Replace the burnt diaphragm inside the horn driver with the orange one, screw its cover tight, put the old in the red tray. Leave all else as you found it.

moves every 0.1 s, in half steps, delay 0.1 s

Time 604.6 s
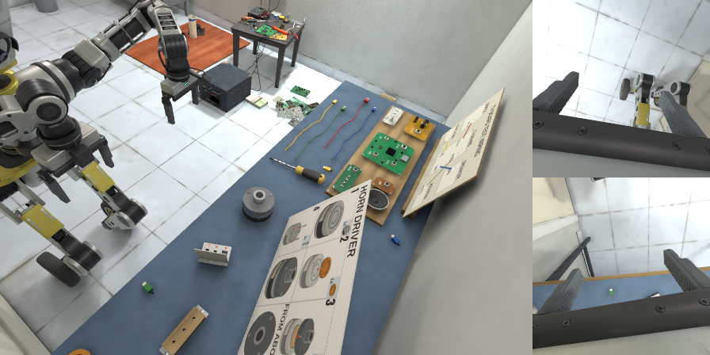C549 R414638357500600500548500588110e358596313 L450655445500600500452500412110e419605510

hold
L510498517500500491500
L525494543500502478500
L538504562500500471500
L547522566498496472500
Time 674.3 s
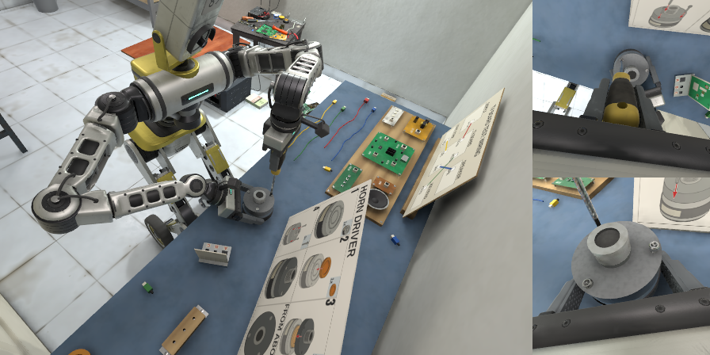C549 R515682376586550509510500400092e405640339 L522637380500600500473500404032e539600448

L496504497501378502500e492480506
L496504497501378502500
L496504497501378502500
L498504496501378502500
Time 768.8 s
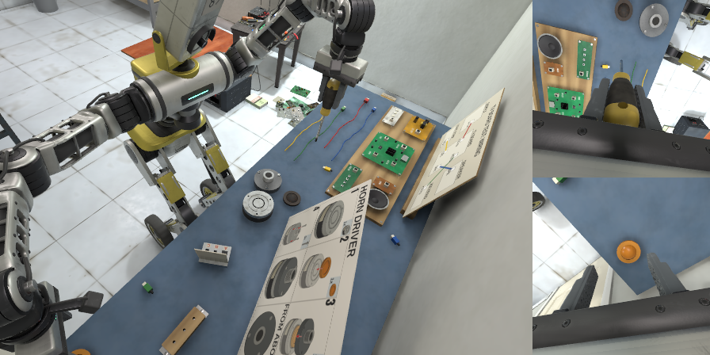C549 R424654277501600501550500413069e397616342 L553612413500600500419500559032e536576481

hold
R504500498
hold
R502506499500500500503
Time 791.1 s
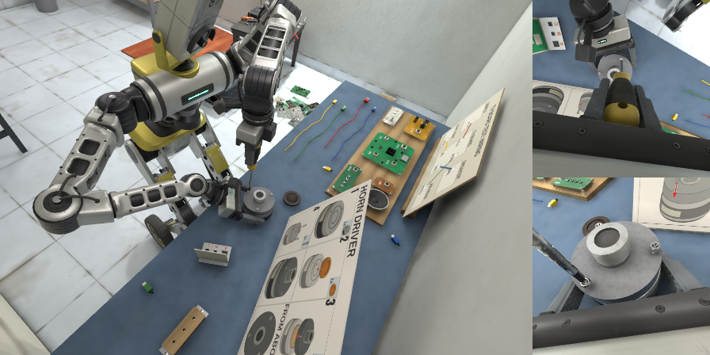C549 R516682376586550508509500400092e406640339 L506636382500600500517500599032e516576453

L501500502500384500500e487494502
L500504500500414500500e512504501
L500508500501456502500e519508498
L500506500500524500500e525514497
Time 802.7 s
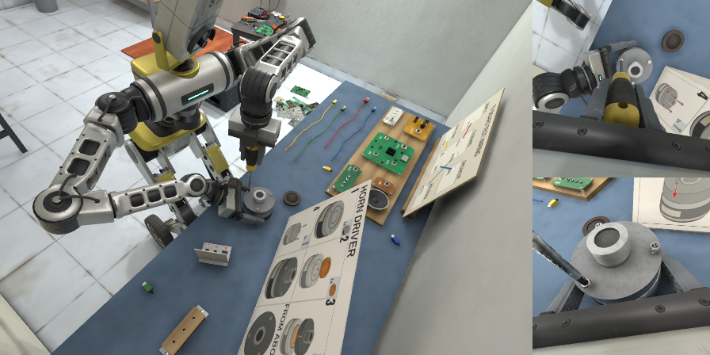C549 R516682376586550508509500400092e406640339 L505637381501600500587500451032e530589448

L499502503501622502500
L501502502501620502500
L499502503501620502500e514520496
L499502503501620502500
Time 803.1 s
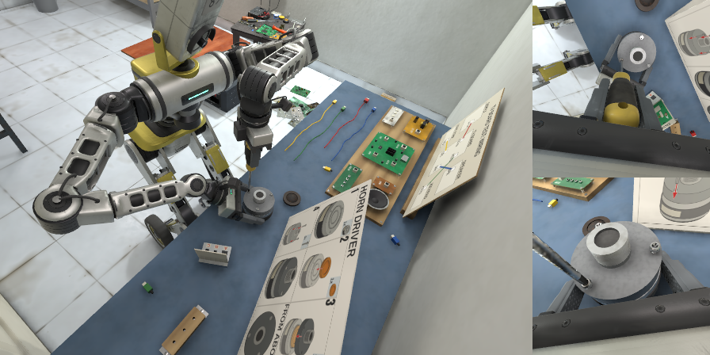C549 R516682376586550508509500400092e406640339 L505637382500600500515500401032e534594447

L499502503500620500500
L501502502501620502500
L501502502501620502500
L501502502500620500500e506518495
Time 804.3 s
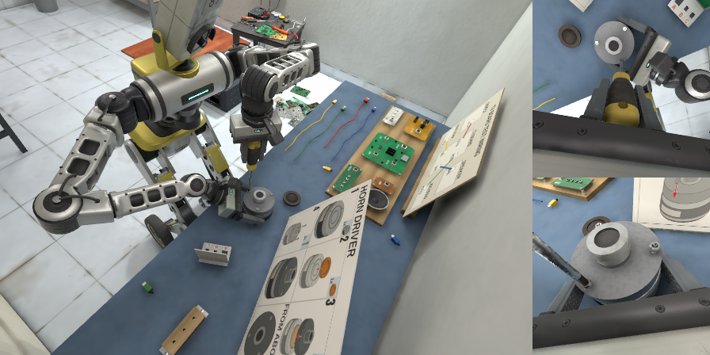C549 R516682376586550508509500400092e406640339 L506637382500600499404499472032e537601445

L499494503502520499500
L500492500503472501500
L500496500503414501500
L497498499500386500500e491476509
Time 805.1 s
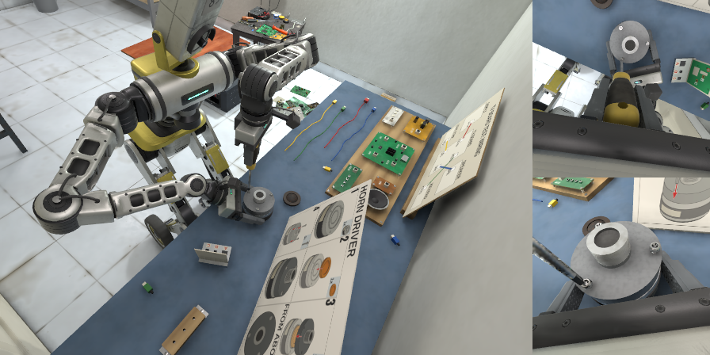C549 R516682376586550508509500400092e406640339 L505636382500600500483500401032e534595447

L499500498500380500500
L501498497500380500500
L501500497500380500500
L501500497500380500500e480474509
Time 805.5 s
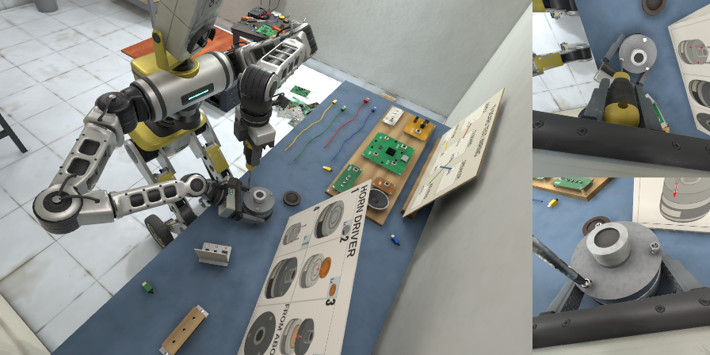C549 R516682376586550508509500400092e406640339 L505636381500600500566500425032e531590448

L502498499500380500500
L502498499500380500500
L502500499500380500500
L502500499500378500500
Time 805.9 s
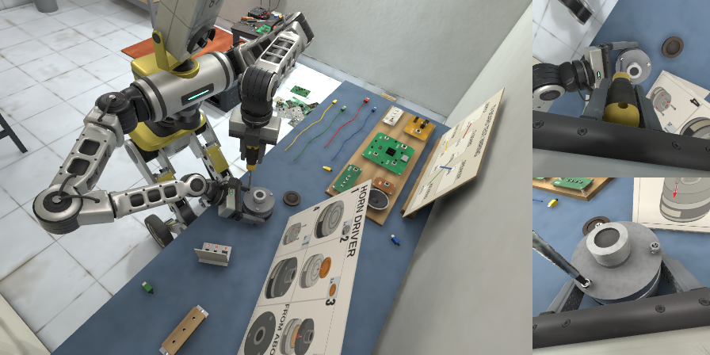C549 R516682376586550508509500400092e406640339 L505636381500600500600500505032e527585450

L501500502500378500500e471472509
L501500502500380500500
L501498502500380500500
L501500502503380501500
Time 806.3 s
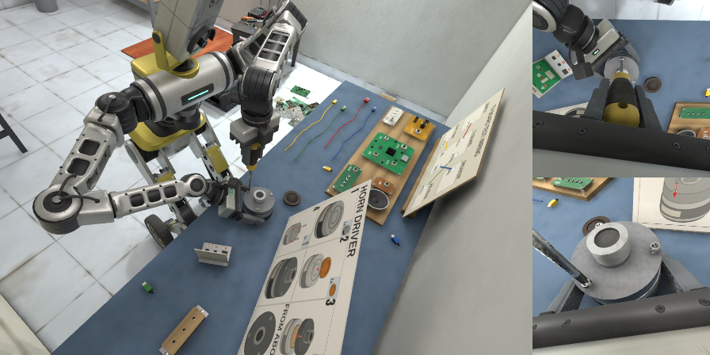C549 R516682376586550508509500400092e406640339 L506636381500600500558500582032e521579452

L501500502501380502500e465476505
L501498502500380500500
L501498502500386500500
L500504500502414499500e491498500
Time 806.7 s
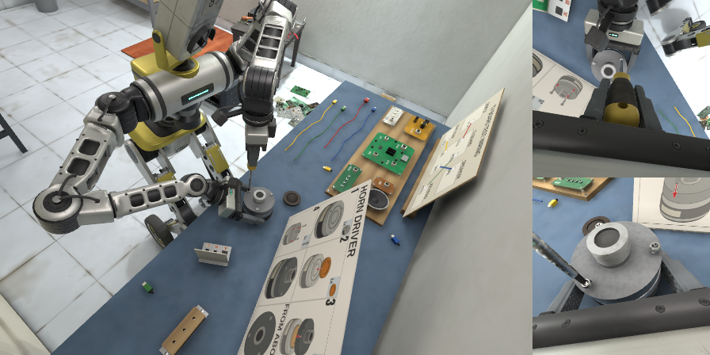C549 R516682376586550508509500400092e406640339 L506636382500600500474500597032e513575454

L501508502502456499500e516510497
L502506499500526500500e534518497
L502504499500588500500
L502502499500614500500
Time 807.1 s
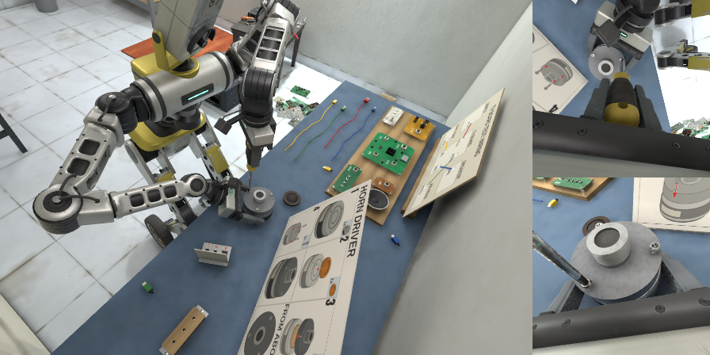C549 R516682376586550508509500400092e406640339 L506637382500600500474500597032e517577453

L500502500500620500500
L500502500500622500500
L499502498500622500500
L499502498500622500500e522524490
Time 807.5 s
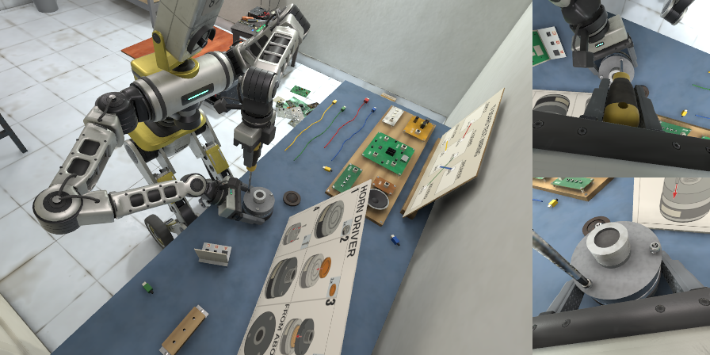C549 R516682376586550508509500400092e406640339 L506637381500600500568500574032e526584451

L500502500500622500500
L500502500500620500500e515516495
L498502501500620500500
L498502501500620500500
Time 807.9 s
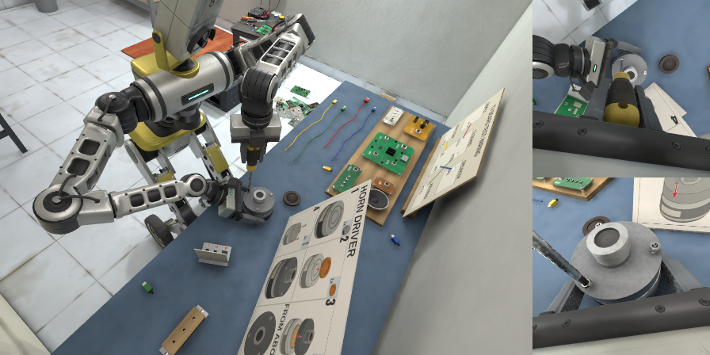C549 R516682376586550508509500400092e406640339 L505637381500600500600500493032e529588449

L498502501500620500500
L498502501500620500500e514522493
L499502503500620500500
L499502503500622500500
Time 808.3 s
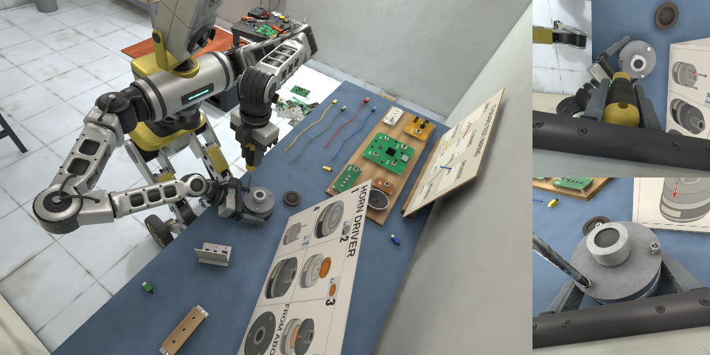C549 R516682376586550508509500400092e406640339 L505637382501600500557499418032e533593447

L501502502501622502500
L501502502501620502500
L501502502500620500500e508518494
L499502503500620500500
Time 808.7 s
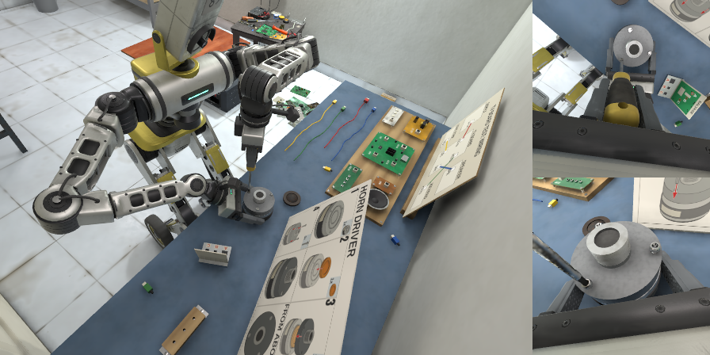C549 R516682376586550508509500400092e406640339 L505637382500600499471499404032e536598446

L501502502502620499500
L501502502502620499500
L501502502502616499500
L501498502502586499500
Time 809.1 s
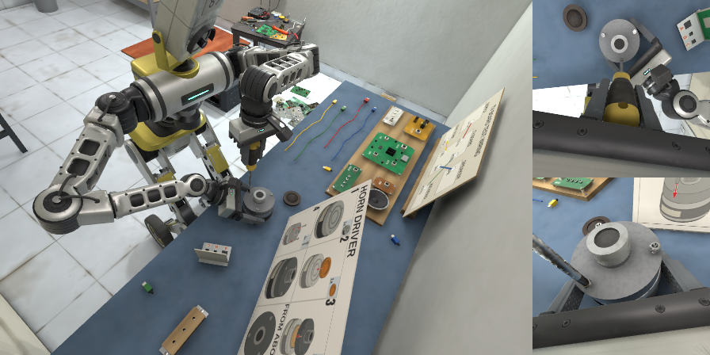C549 R516682376586550508509500400092e406640339 L505637382500600499408500462032e537602444

L501494502502544499500
L501494502503476501500
L498496501503414501500
L497498499500384500500
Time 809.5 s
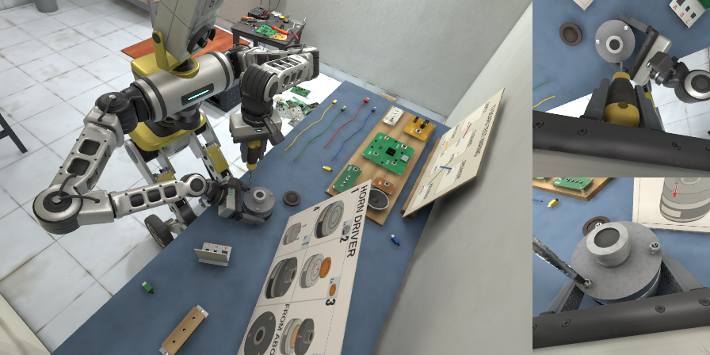C549 R516682376586550508509500400092e406640339 L505636382500600500413500452032e537602444

L497498499500380500500
L499500498500380500500
L501500497500380500500
L499500498500380500500
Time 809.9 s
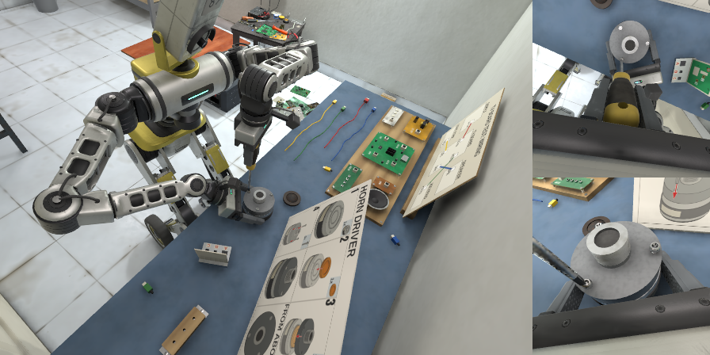C549 R516682376586550508509500400092e406640339 L505636382500600500483500401032e535598445

L499498498500380500500e489474510
L499498498500380500500
L501498497500380500500
L502500499500380500500
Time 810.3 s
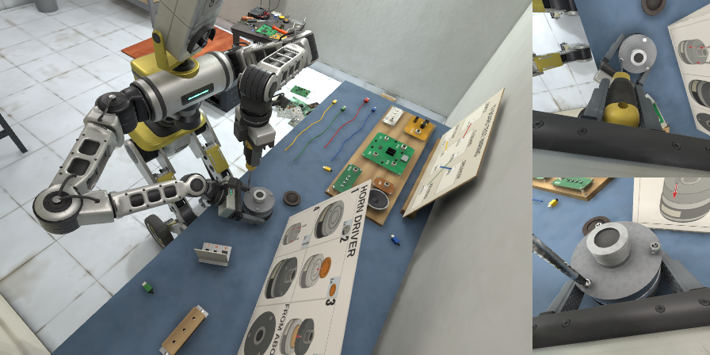C549 R516682376586550508509500400092e406640339 L505636381500600500566500425032e533593447

L502500499500378500500
L502500499500378500500e485474511
L502500499500380500500
L503498501500380500500
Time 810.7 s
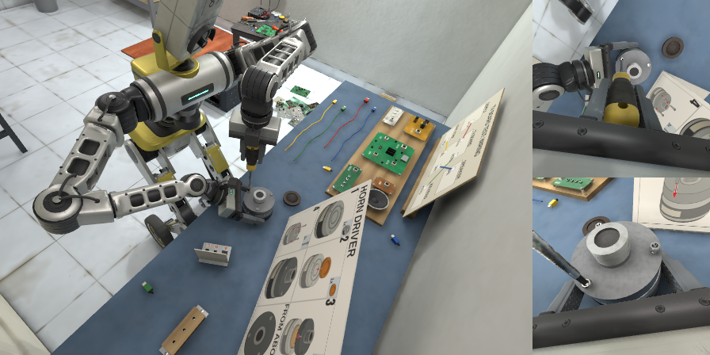C549 R516682376586550508509500400092e406640339 L506636381500600500600500506032e530588449

L501498502500380500500
L500500500500380500500e476474509
L500500500502380499500
L503498501502380499500
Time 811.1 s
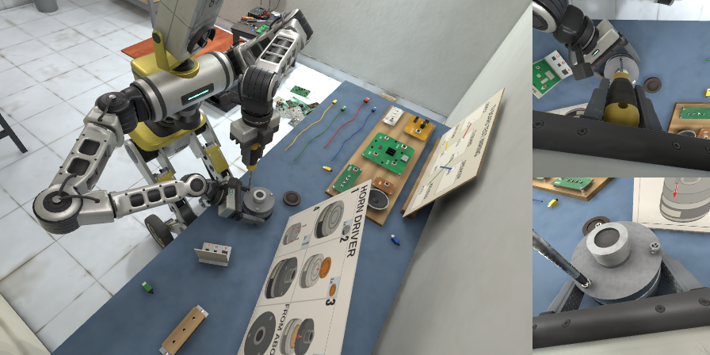C549 R516682376586550508509500400092e406640339 L506636381500600500558500582032e525583451

L503498501500380500500
L501500502500380500500
L499500503500388500500e469474508
L499500503500430500500
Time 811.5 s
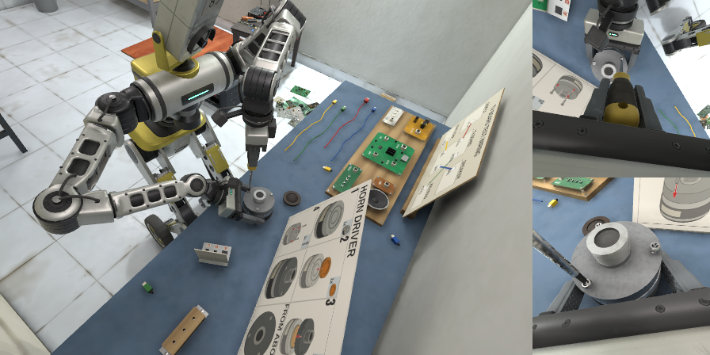C549 R516682376586550508509500400092e406640339 L506636382500600500484500599032e521580452

L500500500500474500500
hold
L500498500
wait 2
L500504500500484500500
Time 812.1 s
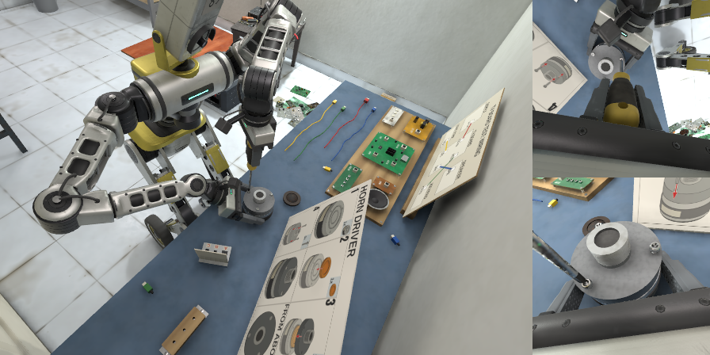C549 R516682376586550508509500400092e406640339 L506636382500600500464500593032e519577453

L500508500500480500500
L500508500500528500500
L502504499500586500500
L502502499500616500500
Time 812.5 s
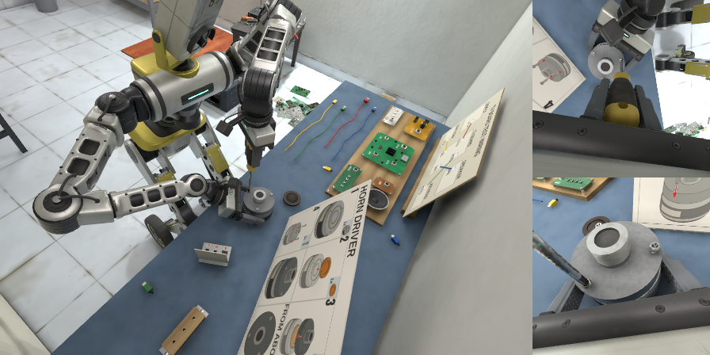C549 R516682376586550508509500400092e406640339 L506637382500600500465501594032e519578453

L502502499500622500500
L499502498500622500500e524524491
L499502498500620500500
L499502498500620500500
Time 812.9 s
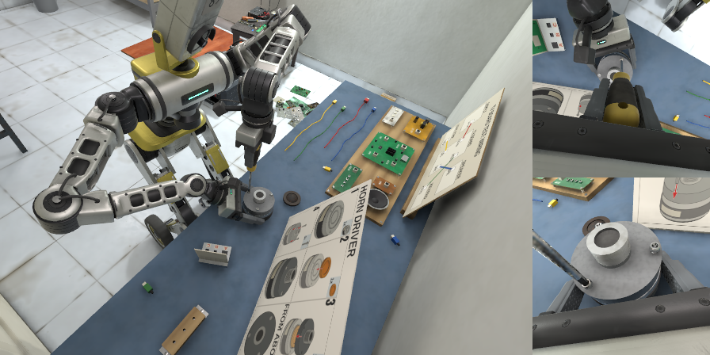C549 R516682376586550508509500400092e406640339 L506637381500600500559500581032e526584450

L500502500500620500500
L500502500500622500500
L500502500500622500500
L500502500500620500500e514522493
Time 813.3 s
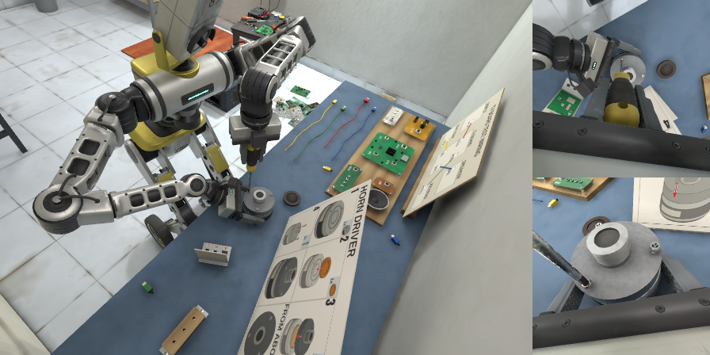C549 R516682376586550508509500400092e406640339 L505637381500600500599500515032e530589449

L498502501498620501500
L499502503500620500500
L498502501500620500500
L501502502500620500500
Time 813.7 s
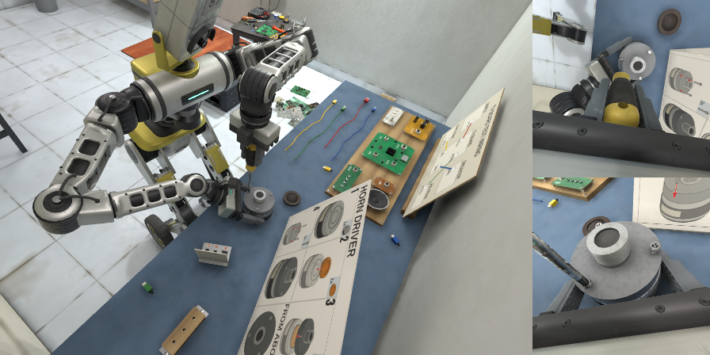C549 R516682376586550508509500400092e406640339 L505637381501600500566499425032e534595447

L501502502501620502500e511520495
L501502502501620502500
L499502503500620500500
L499502503500620500500
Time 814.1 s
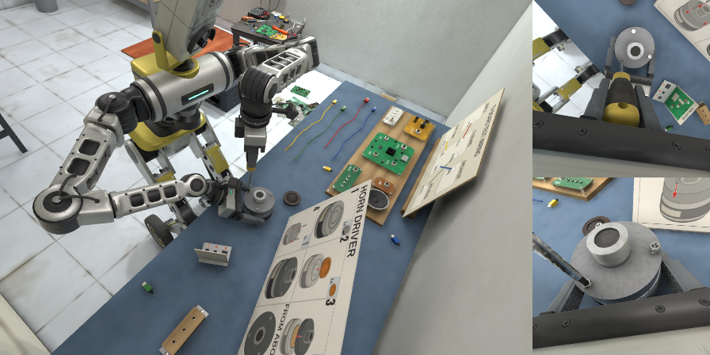C549 R516682376586550508509500400092e406640339 L505637382500600500493500400032e536598446

L501502502500620500500e504508498
L501502502502622499500e500498500
L501502502502616499500
L501498502502586499500
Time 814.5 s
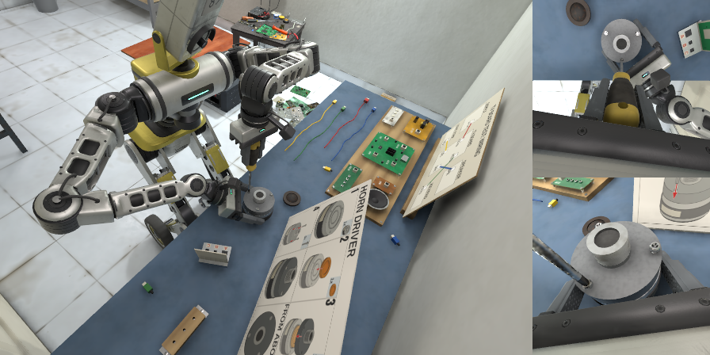C549 R516682376586550508509500400092e406640339 L505637382500600499412500452032e537601445

L501494502502544499500e496496500
L500492500503476501500e487470510
L498494501503414501500e486466513
L497498499500384500500
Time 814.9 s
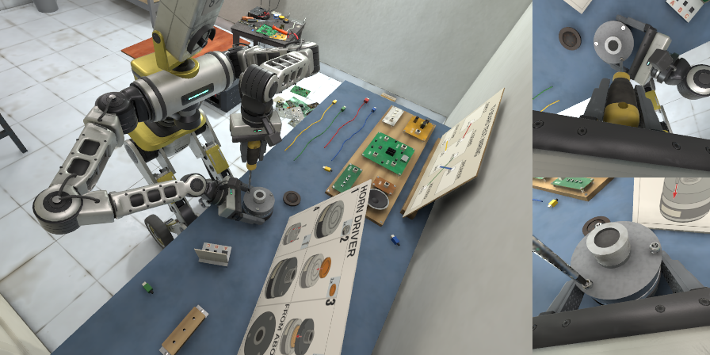C549 R516682376586550508509500400092e406640339 L505636382500600500408500461032e535597446

L497500499500380500500
L499500498500380500500e487476510
L499500498500380500500
L499498498500380500500
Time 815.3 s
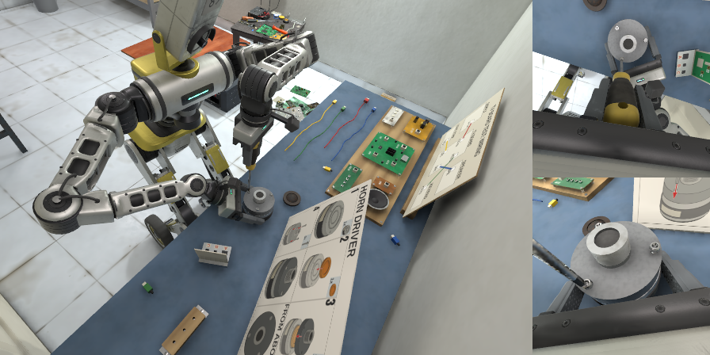C549 R516682376586550508509500400092e406640339 L505636382500600500473500404032e533593448

L501498497500380500500
L501500497500380500500e483472510
L502500499500380500500
L502498499500380500500
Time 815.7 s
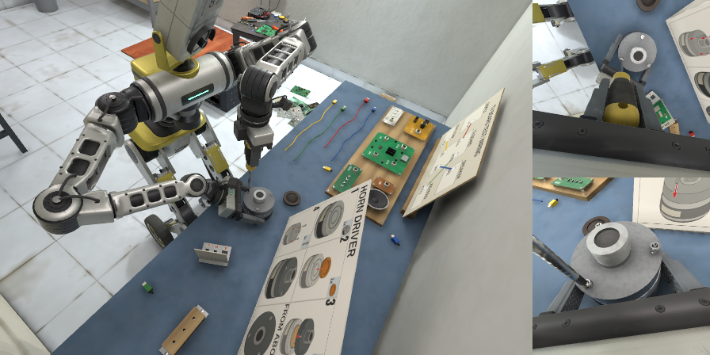C549 R516682376586550508509500400092e406640339 L505636381500600500558500418032e529587449

L502500499500380500500
L502500499500380500500
L500500500500380500500
L500498500500380500500
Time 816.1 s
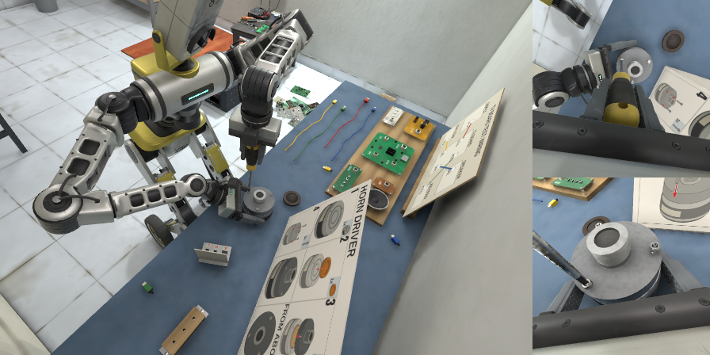C549 R516682376586550508509500400092e406640339 L506636381500600500600500494032e525583451

L503498501502380499500
L503500501502380499500
L502500499500380500500e466476507
L501500502500380500500
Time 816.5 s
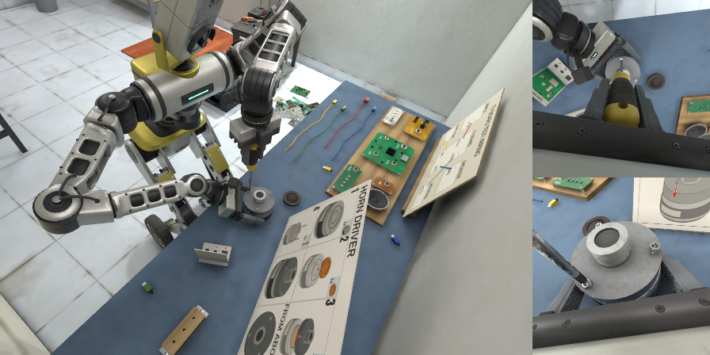C549 R516682376586550508509500400092e406640339 L506636381500600500567500574032e519578452

L501498502500380500500
L501498502500380500500
R500500500500500500490 L501500502500384500500e479490503
L501506502500414500500e498500501
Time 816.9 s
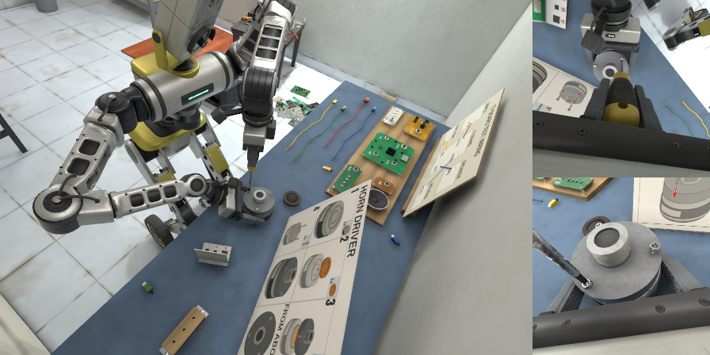C549 R516682376586550508509500400092e406640339 L506636382500600500495500600032e514575453

L500508500501456502500
L500506500500526500500e522512496
L500504500500586500500
L502502499500616500500
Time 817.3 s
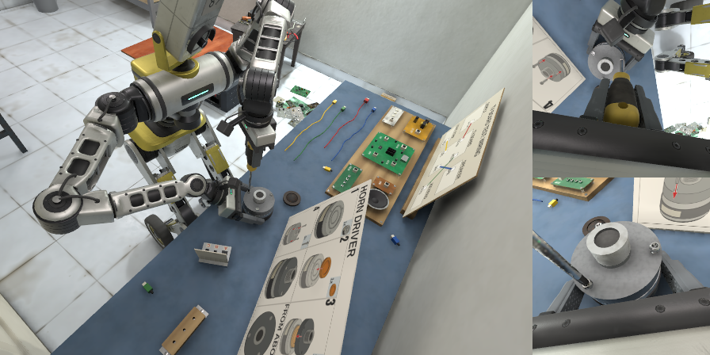C549 R516682376586550508509500400092e406640339 L506637382500600500474501597032e517577453

L501504497500622500500
L499502498500622500500
L499502498500622500500e527522492
L500502500500622500500
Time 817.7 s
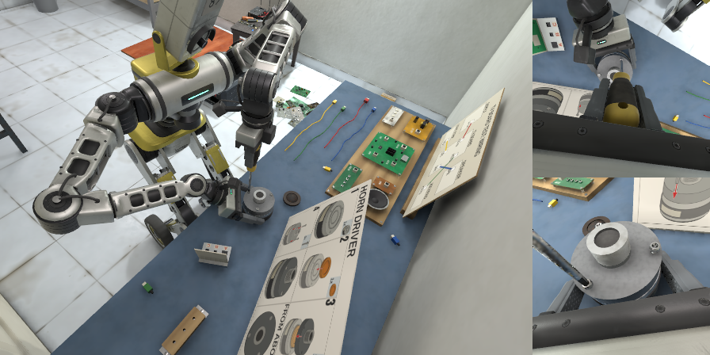C549 R516682376586550508509500400092e406640339 L506637381500600500549500587032e523581452

L500502500500622500500
L500502500500620500500
L500502500500620500500e515518495
L498502501500620500500
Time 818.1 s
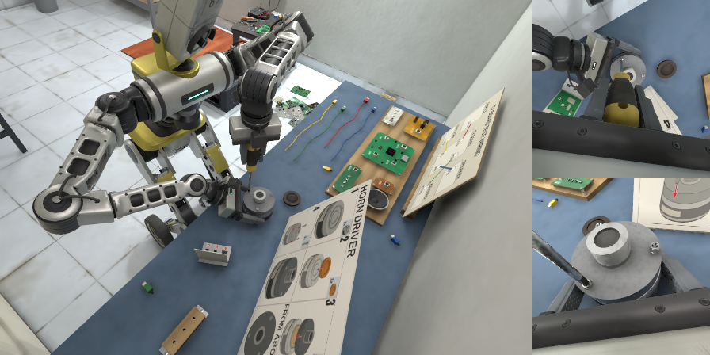C549 R516682376586550508509500400092e406640339 L505637381500600500599500516032e528586450

L498502501500622500500
L498502501500622500500e516522492
L499502503500620500500
L499504503500620500500
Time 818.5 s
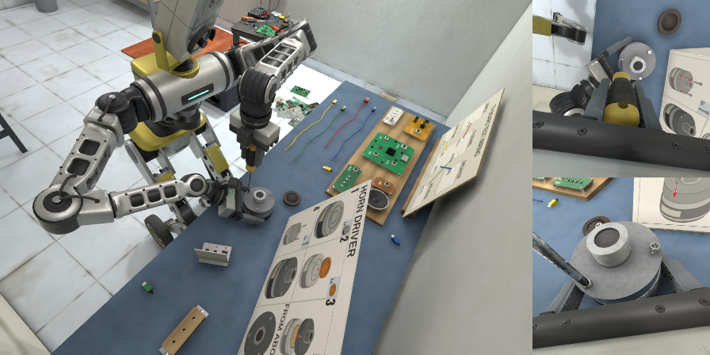C549 R516682376586550508509500400092e406640339 L505637381500600500574500432032e531590448

L501502502501622502500
L501504502501622502500e512522492
L501504502500622500500
L499504503500624500500
